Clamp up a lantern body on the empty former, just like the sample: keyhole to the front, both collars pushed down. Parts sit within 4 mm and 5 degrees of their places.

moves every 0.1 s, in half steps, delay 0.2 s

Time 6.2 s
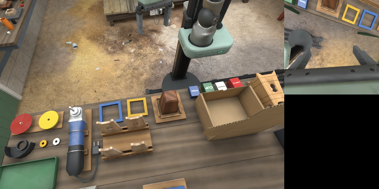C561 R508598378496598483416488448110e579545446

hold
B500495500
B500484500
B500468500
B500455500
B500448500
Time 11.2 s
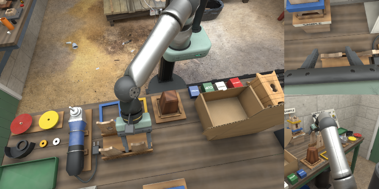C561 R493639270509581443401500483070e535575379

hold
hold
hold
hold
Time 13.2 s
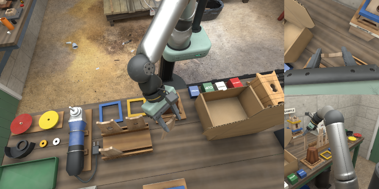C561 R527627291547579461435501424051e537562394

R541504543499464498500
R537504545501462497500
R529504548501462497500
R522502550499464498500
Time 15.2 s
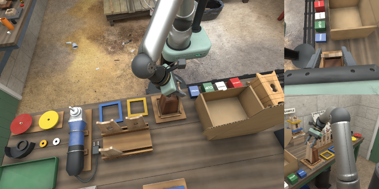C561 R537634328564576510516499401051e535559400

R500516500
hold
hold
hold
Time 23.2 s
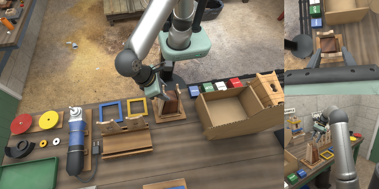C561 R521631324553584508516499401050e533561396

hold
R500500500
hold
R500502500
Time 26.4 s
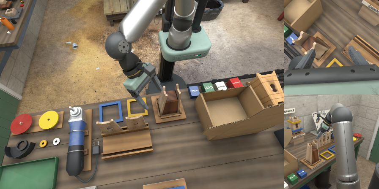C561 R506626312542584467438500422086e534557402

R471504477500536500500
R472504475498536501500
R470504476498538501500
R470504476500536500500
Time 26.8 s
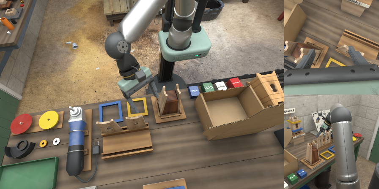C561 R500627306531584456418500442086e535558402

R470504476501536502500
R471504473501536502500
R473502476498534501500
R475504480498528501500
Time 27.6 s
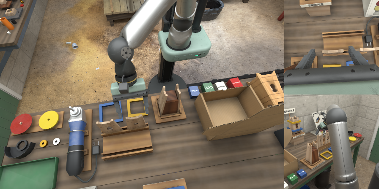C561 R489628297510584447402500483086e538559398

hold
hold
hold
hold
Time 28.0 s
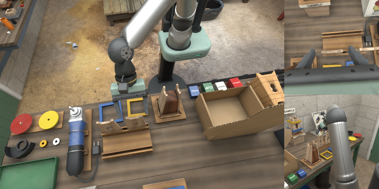C561 R489628298509584447402500483086e538559398

R503500501
hold
hold
hold
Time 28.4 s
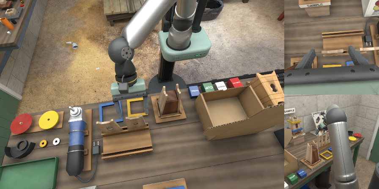C561 R489628298509584447402500483086e538559398

R499522494
R500544488
R499550487500502500500
R501542490
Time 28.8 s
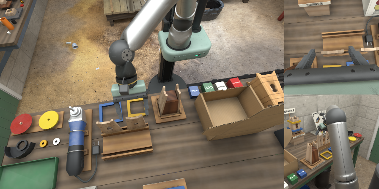C561 R489633296509585447402500482086e538561396

R501526495
R501510497
hold
R499500498500500500468
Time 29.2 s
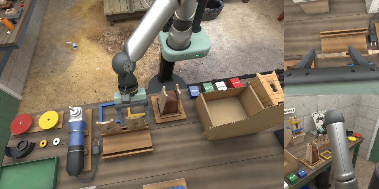C561 R489639295509584447401500483086e537562394

hold
hold
hold
hold
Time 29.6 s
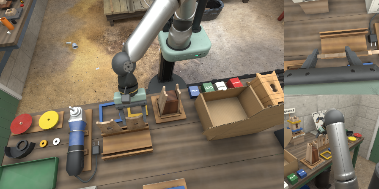C561 R489639295509584447401500483068e537562394

hold
R501478502
R505456501
R524442505
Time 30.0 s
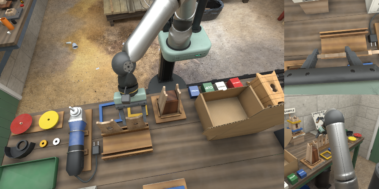C561 R489638295509584447401500483068e537562394

R542440508
R562458524498500501500
R573484539496500500500
R576502549495500499500
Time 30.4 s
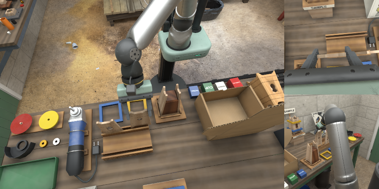C561 R498626298509584447401500483068e543556401

R575510554495500499500
R578510548495500499500
R580510539496500498500
R572512533496498498500
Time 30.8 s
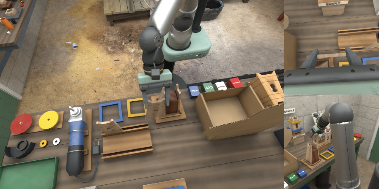C561 R515627308509581442401499484068e549549417

R559514526
R536520519
R516524512500500500500
R504516507
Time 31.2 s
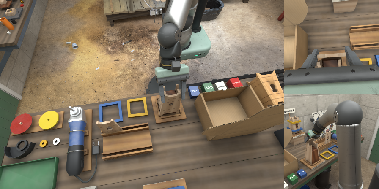C561 R528631314510580441401500483068e551546426

hold
hold
R500508500
R500516500
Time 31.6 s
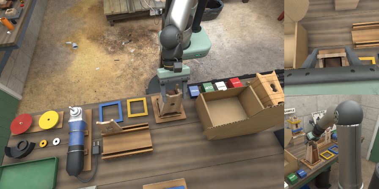C561 R528633315510580441401500483068e551546426

R502518499498500501500
R501514502
R499508503
hold
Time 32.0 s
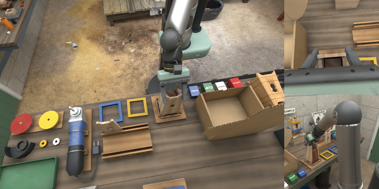C561 R529637315510580440401500483068e551547425

R499500498
hold
R500500500
hold
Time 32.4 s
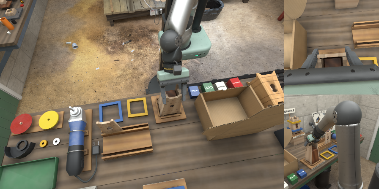C561 R529637315510580440401500483068e551547424

R500500500500500500519
hold
hold
hold
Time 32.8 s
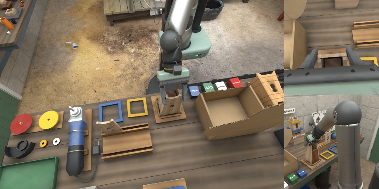C561 R529637315510580440401500483087e551547424

R500484500
R500458500
R486444496
R461446488
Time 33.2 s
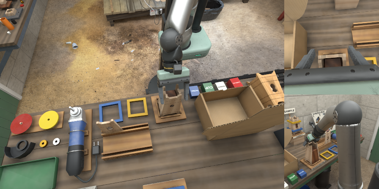C561 R528633315510579440401500483087e551546426

R433462476502500499500
R412486472
R403504468502500499500
R401508467
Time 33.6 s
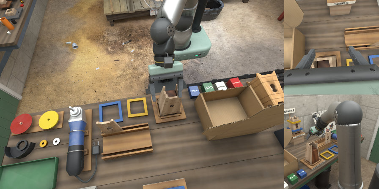C561 R515624311510580441401500483087e549548421

R401508467501500502500
R402506469
R402506469
R401506467503502501500
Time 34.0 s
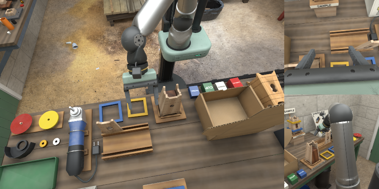C561 R493626304510581442401500483087e541554406

R402508466
R405508467
R415506472500500500500
R434506480
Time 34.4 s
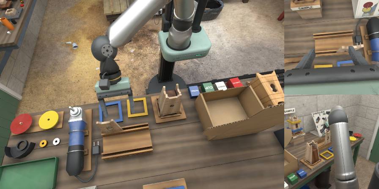C561 R471627297510582443401500484087e529565392

R460502486
R484500496
hold
R500500500
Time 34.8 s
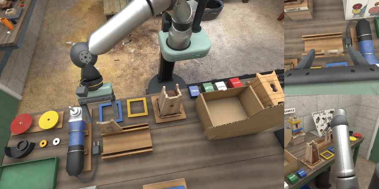C561 R461628294510582444401501483087e521572388

hold
R500512496
R501534490
R504548486
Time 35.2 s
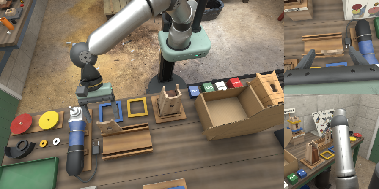C561 R461629293510582443401500483087e521572388

R504546486
R501532490501500502500
R500518496
hold
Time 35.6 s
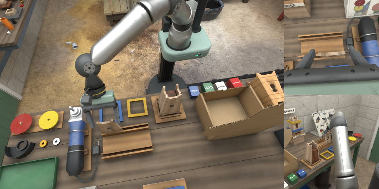C561 R461639290509582444401500483087e521575385

hold
R502500499500500500468
hold
hold
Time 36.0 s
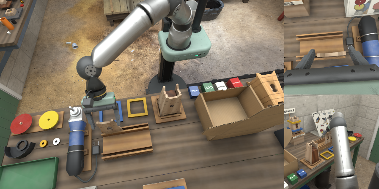C561 R462639290509582444401500483079e521575385

hold
hold
hold
R500478500
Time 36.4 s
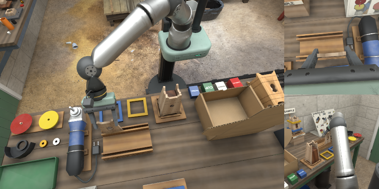C561 R462639290509582444401500483068e521575385

R505456501
R523440503
R543440510
R560458528
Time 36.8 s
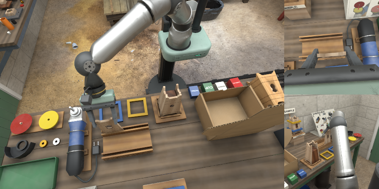C561 R464631291509582444401500483068e523573386

R571480547503500501500
R569496564
R561500575504498500500
R554502582504498500500
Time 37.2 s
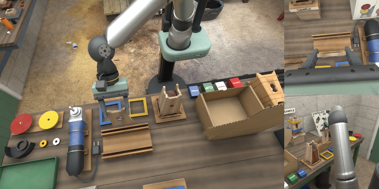C561 R478625300508583444401499484068e534560397

R554502582504500500500
R556502581504500500500
R556502578505500501500
R563504570505500501500
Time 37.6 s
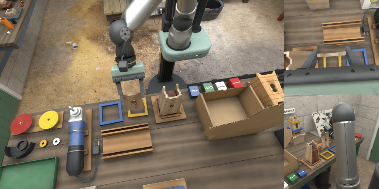C561 R491626318509584446401499483068e543550415

R573502560504500500500
R586502541504500500500
R594502523504500500500
R593504509504500500500
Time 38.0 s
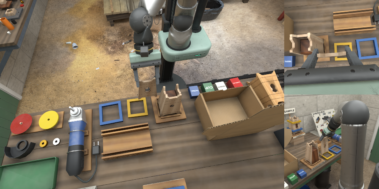C561 R507627331508586449401499483068e548545433

R583506501504500500500
R558512492
R530518488
R511514491
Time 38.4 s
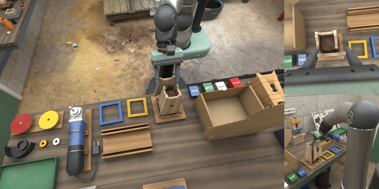C561 R525628332508587451401499484068e550544439

R502506496
hold
hold
R498514501
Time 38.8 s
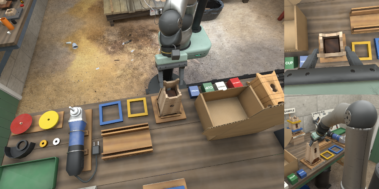C561 R526630330508587451401500483068e550544437

R499530503
R498534501
R498528501
R500516500
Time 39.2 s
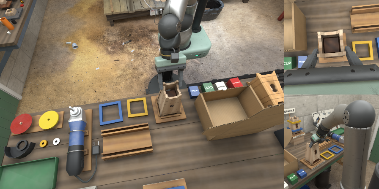C561 R526635331508587451401500483068e550544435

R498506501501500502500
hold
hold
R499500498500500500519
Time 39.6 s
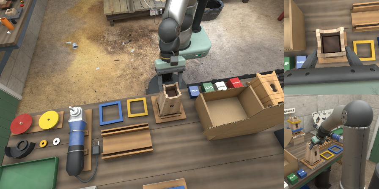C561 R526637331508587452401500483068e550545434

hold
hold
hold
R499496503
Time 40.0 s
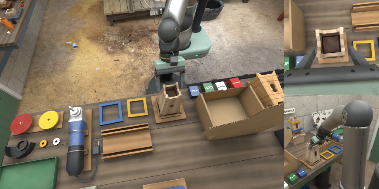C561 R526637331508587452401500483087e550545434

R499476514
R492456526500502500500
R470452524501510495500
R448466514504518486500
